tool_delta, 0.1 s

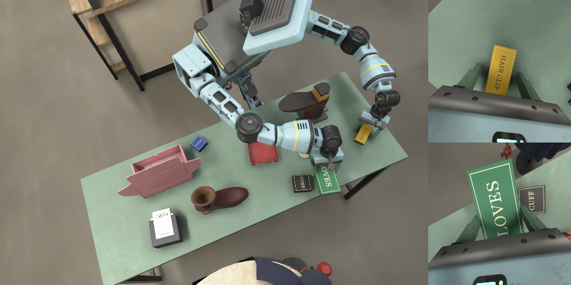R 340 1279 421, 4 94 -34, -99 0 -14, 84. L 567 1356 629, -20 93 -30, -83 0 55, 75. Base. Camera 1376, -9 91 41, 99 10 0

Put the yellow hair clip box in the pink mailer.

R500500500500500500498 L500500500500500500467 B500500500
